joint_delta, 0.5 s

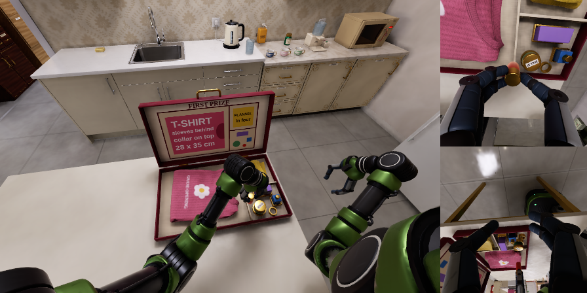R joints 52 18 106 42 -105 147, 428 -522 157, -2 26 -97, -100 -7 0, 50, tips 0 -34 146, 12 33 147, -12 34 147. L joints -45 17 108 26 -93 146, 406 -168 152, 0 0 -100, 5 -100 0, 17, tips 0 18 145, 12 -17 146, -12 -15 147. Torso joints 616. Base. Head -6 49. Camera 111 -10 819, 65 -6 -75, -10 -100 0

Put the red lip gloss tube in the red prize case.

R500500500500500500499t500501500i500500500m500500500 L426560387474567519486t500493498i500506498m500506498
